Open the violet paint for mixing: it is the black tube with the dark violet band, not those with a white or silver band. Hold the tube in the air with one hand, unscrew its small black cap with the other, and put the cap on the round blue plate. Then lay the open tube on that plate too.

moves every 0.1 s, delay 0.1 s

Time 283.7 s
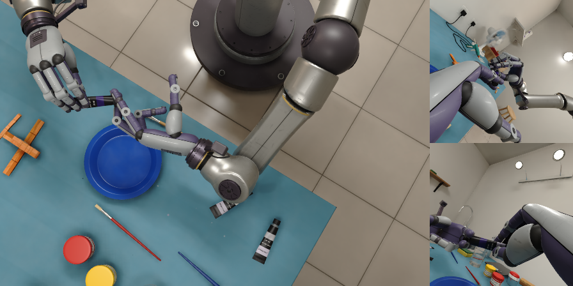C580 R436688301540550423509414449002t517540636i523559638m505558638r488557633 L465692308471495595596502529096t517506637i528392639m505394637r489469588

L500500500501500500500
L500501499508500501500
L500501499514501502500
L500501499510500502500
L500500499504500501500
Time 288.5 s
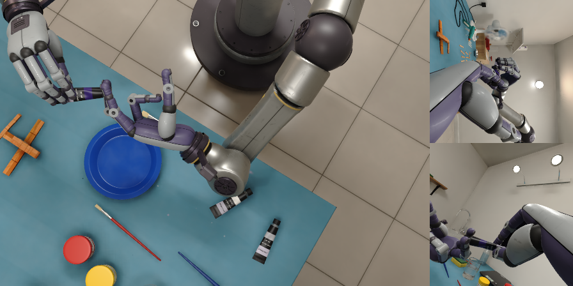C580 R435672300540550423509414449002t516538637i523556637m506557637r488556632 L464672305477443579597479513095t517506637i527396639m505392638r489469588

hold
L501500499
hold
Li499506501m500492500
Li499509501m500488499
Lm500488498
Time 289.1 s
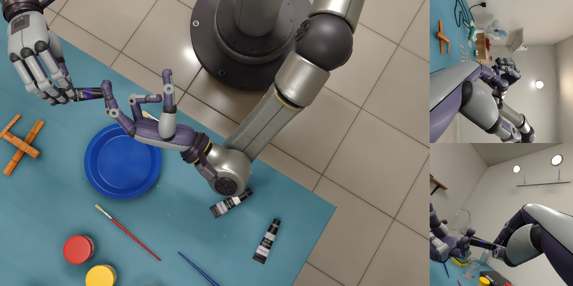C580 R435671300540550423509414449002t516538637i523556637m505557637r488556632 L464672305477443579597479513096t517506637i527397639m505389639r489469588

Lm500488498
Lm500488497
Li500501500m500489498
Li500501500m500493499
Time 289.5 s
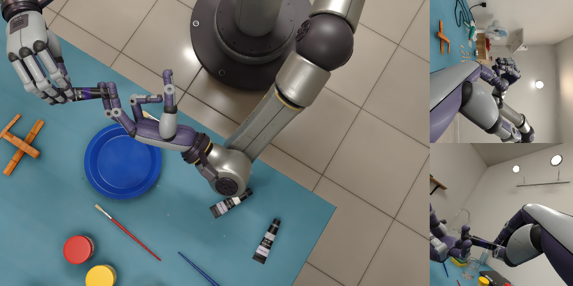C580 R435671300540550423509414449002t516538637i523556637m505557637r488555632 L464672305477443579597479513098t517506637i526407640m505376637r489469588

Li500502500m500501502
Li500503500m500507503
Li500503500m500508502
Li500503500m500507501
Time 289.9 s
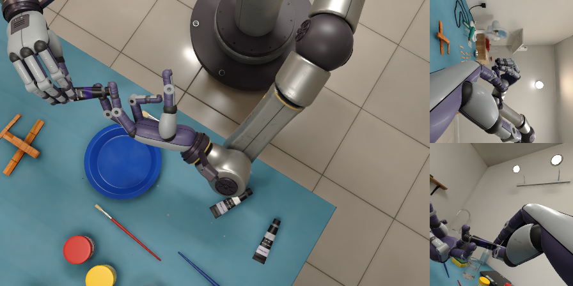C580 R435671300540550423509414449002t516538637i523556637m505557637r488555632 L464672305477443579597479514096t517506637i526410640m506376638r489469588

Li500503500m500506501
Li500503499m500506500
L504502502t500496500i499513498m500509499
L511504505t500490500m500513499
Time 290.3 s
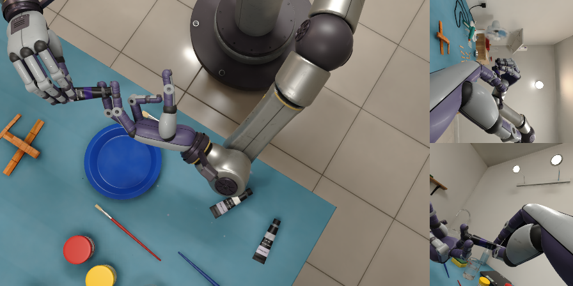C580 R435671300540550423509414449002t516538637i523556637m505557637r488555632 L464673305477443579597479514090t517506637i526414639m506384639r489469588

L518505506500499500500t500490500
L524504505498497500500t500490500m500512500
L520502503495493500500t500491500m500512500
L509500500492488500500t500491500m500512500
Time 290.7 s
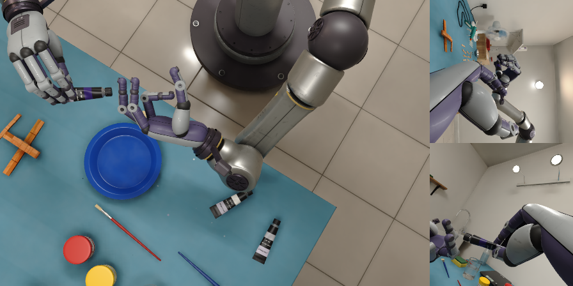C580 R435672300540550423509414449002t516538637i523556637m505557637r488555632 L472674307474444579596480517065t517493637i525425638m506399638r489469588

L500499500490485499500t500491500m500512500
Rt504527489i499485493 L497499499490484499500t500490500m500512500
L497499499490484499500t500490500m500512500
L497499499489484499500t500489500m500512500
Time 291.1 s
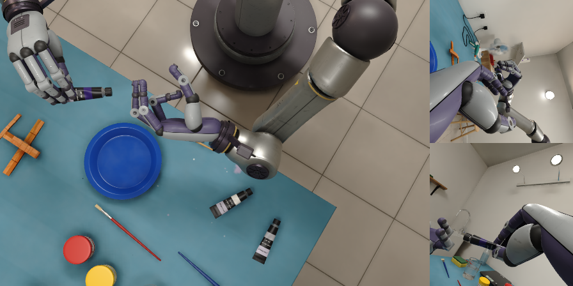C580 R435672300540550423509414449002t516538637i523556637m505557637r488555632 L472675307456456578590483541046t517482637i525425638m505414638r489469588

L497498500489483499500t500497499i500502499m500502499
L496499500490484499500t501489497i500506498m500505498r500501497
L496499500490484499500t500497500i500499500m500503500r500500501
L496499500490484499500t500493499i500502500m500505499r500500499
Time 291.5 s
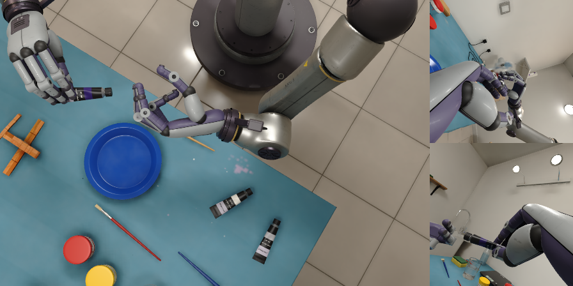C580 R435672300540550423509414449002t517538637i523557637m505557637r488555632 L470675306437468571576490564029t517472636i524429637m505422637r489470587

L496499500490484500500t501488497i500505499m500507498r500501496
L497500500490484500500t500501500i500498500m500499500r500500501
L496499501489484499500i500496501m500499501
L496498501490484499500t499508502
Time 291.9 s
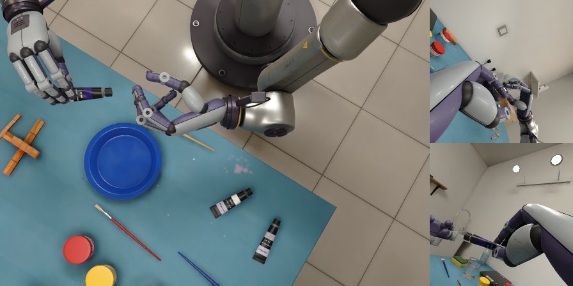C580 R435672300540550423509414449002t517538637i523557637m506557637r488555632 L468675306421479557559500581022t517466635i524429637m505426636r489470586

L496499501490484499500m500500501
L496500501490483499500
L495500501490484500500
L495500501490484500500
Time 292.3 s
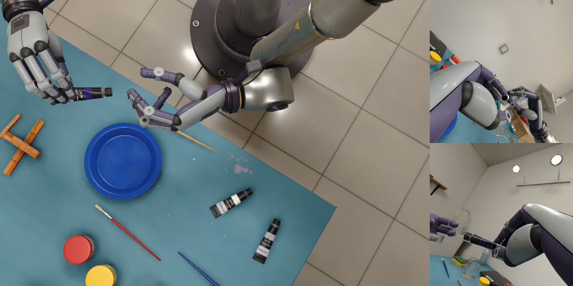C580 R435671300540550423509414449002t517538637i523557637m506557637r488555632 L466675305409488539537513592029t517472636i525426638m505425638r489470588

L495500501490484499500
L495500502490484499500
L495500502490484500500
L494500501490483500500
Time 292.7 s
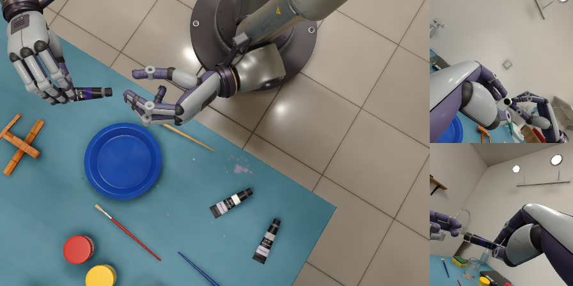C580 R435672300540550423509414449002t517538637i523557637m505557637r488555632 L463676305402493517515527595029t517472637i525426638m505425638r489470588

L494500501490484500500
L494500501490484499500
L495501501491485499500
L495500502492487500500
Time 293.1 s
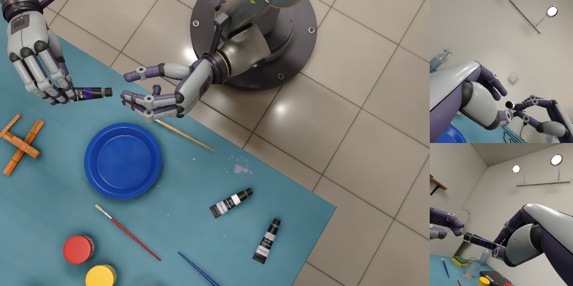C580 R435671300540550423509414449002t517538637i523557637m506557637r488555632 L461676304400495494493542591029t517472637i525426638m505425638r489470588

L496501501483491499500
L497501501466495496500
L498501500454497493500
L499501500450497492500
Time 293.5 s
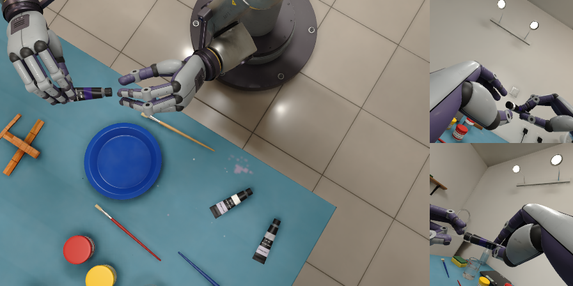C580 R435671300540550423509414449002t517538637i523557637m506557637r488555632 L459676304401495484485572568029t517472637i525426638m506425638r489470588

L500501499449497492500
L500501499449498492500
L500501500449498492500
L500501500449498492500
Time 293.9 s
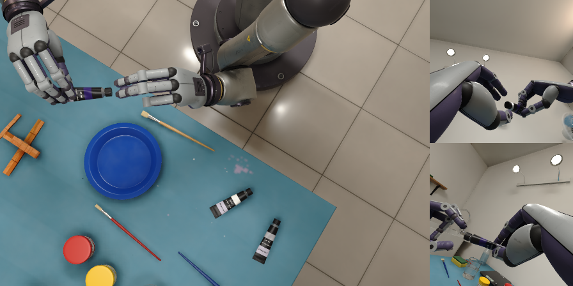C580 R435671300540550423509414449002t517538637i523557637m505557637r488555632 L459676304402494483494600500029t517472637i525426638m506425638r489470588

L500501499449498491500
L500501499449498490500
L500501499449498490500
L500501499449498491500
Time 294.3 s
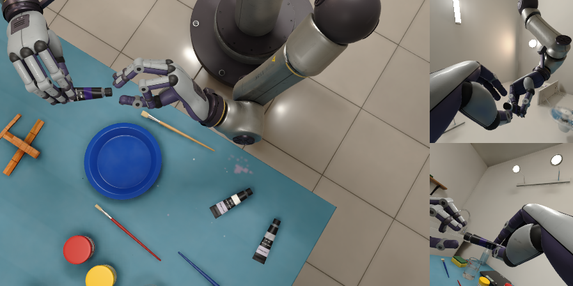C580 R435671300540550423509414449002t517538637i523557637m506557637r488555632 L458676304402494483507572431029t517472637i525426638m505425638r489470588

L500501499449498491500
L500500498449497491500
L500500498449497491500
L500500499450497490500
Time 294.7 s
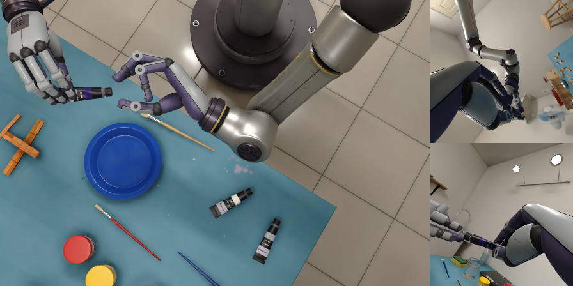C580 R435672300540550423509414449002t517538637i523557637m506557637r488555632 L458677303402493484516503401029t517472637i525426638m506425638r489470588

L499499499450497491500
L499498499450497491500
L499498499450496491500
L498498499452496491500
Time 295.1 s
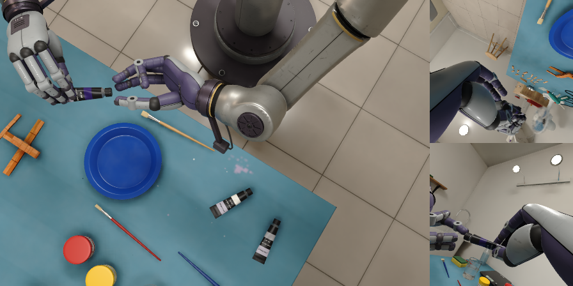C580 R435672300540550423509414449002t517538637i523557637m505557637r488555632 L458676303401493484516433427029t517472637i525426638m506425638r489470588

L499499500461497492500
L500500500480499495500
hold
L500501500500499500500
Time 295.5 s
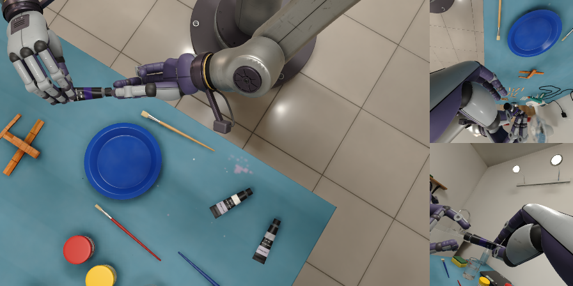C580 R435672300540550423509414449002t517538637i523557637m506557637r488555632 L457676302401494485511407465029t517472637i525426638m506425638r489470588

R500500500
L500500501500500500500
hold
hold
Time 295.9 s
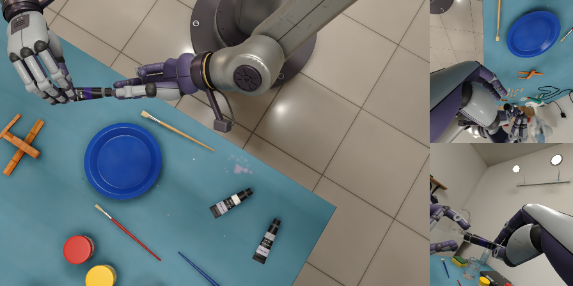C580 R435672300540550423509414449002t517538637i523557637m506557637r488555632 L457676303401494484511407465029t517472637i525426638m506425638r489470588

L497498498500504500500
Rt503528489 L495498498500507499500
L491500498500506498500
L488500499
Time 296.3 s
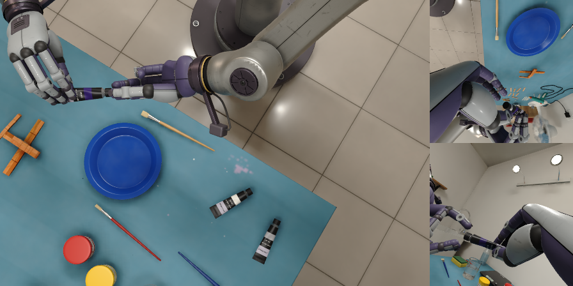C580 R435672300540550423509414449002t517538637i523557637m505557637r488555632 L456676303401495490508407464029t517472637i525426638m506425638r489470588

L491500499500501500500
hold
hold
hold
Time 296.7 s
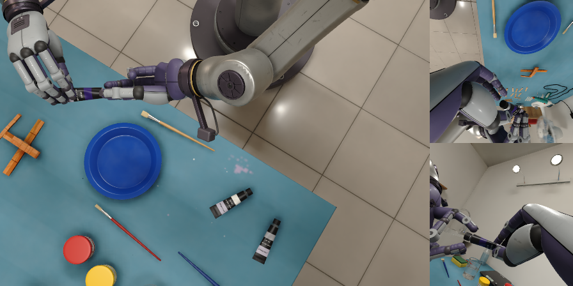C580 R435672300540550423509414449002t517538637i523557637m506557637r488555632 L453676302400496492507407464029t517472637i525426638m506425638r489470588

Lt500495500i500505500m500505500
hold
Li500505500m500505500
Lt500497500i500505500m500505500
Lt500497500i500505500m500505500
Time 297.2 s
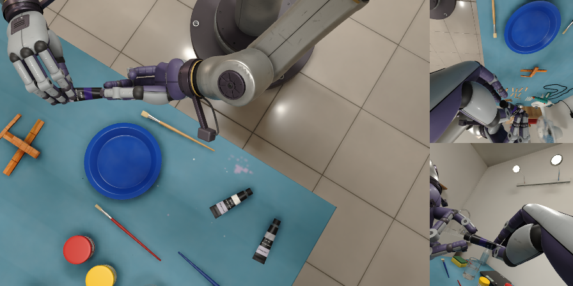C580 R435672300540550423509414449002t517538637i523557637m505557637r488555632 L453676302400496492507407464019t517467637i524432638m505432638r489470588

Lt500497500i500505500m500505500
Lt500499500i500505500m500505500
L499500500t500502500i500505500m500505500
Li500505500m500505500
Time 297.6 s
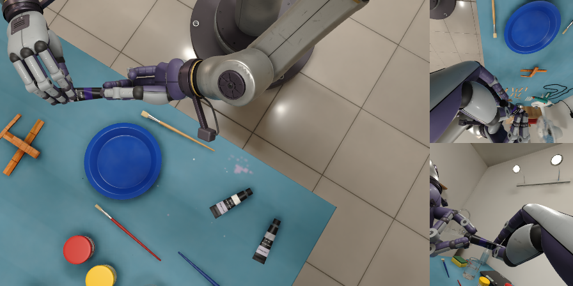C580 R435672300540550423509414449002t517538637i523557637m506557637r488555632 L453675302400496492507407464011t517466637i523438638m506438638r489470588

Li500501500m500505500
Lt500498500i500501500m500500499
Lt500494499i500502499m500501499r500500498
Lt500492498i500504498r500502495
Lm500502499
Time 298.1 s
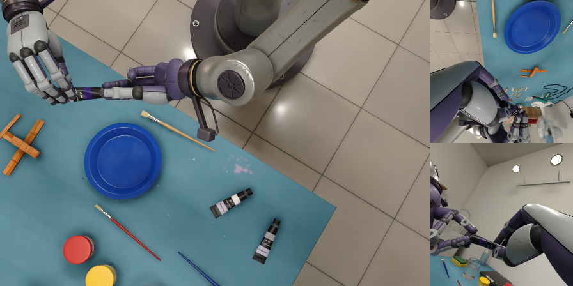C580 R435672300540550423509414449002t517538637i523557637m506557637r488554632 L453676302400496492507407464009t517466637i523439638m505441637r489470587

Lt501492498i500505498m500504498r500501495
Li500506498r500501495
Lr500501495
Lm500503499r500501495
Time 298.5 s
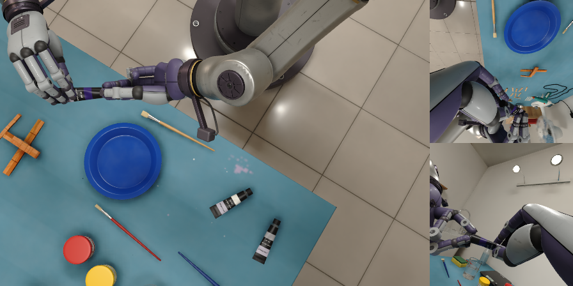C580 R435672300540550423509414449002t517538637i523557637m506557637r488554632 L453675302400496492507407464008t517465636i523440637m505441637r489472581

Li500505499r500501495
Lt500492498r500501495
Lr500500495
hold
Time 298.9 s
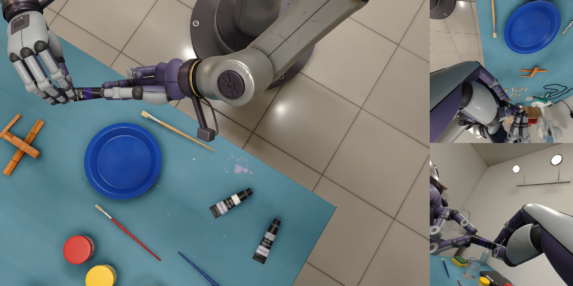C580 R435672300540550423509414449002t517538637i523557637m505557637r488554632 L453676302400496492507407464008t517465636i523440638m505441637r489473574

hold
L500500500523501502500t501492498r500500498
L500501500545502504500
L501503500554503504500
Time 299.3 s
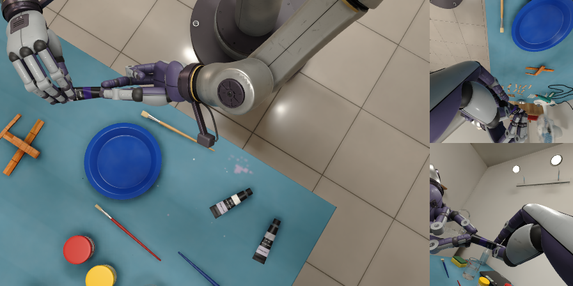C580 R435672300540550423509414449002t517538637i523557637m505557637r488554632 L453676302400496491509423437008t516465636i523440638m505441637r489473571

L501501501552503505500t501490498i500506498m500504498
L501501500533502503500t502489497m500505497
L500501500512501502500t502488497
hold
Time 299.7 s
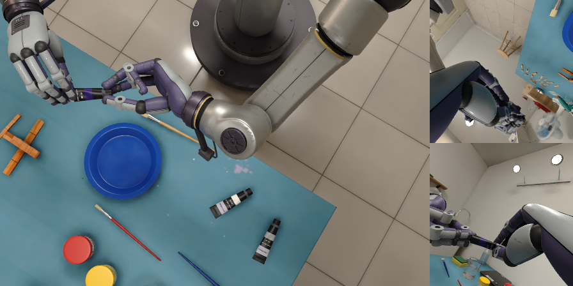C580 R435672300540550423509414449002t517538637i523557637m505557637r488555632 L453676302400496492509463408007t516465637i523440638m505442637r489473571

hold
L500500501522501502500t501490497m500504498
L500501501543502503500t501492498i500504498m500503499
L500502500552502504500
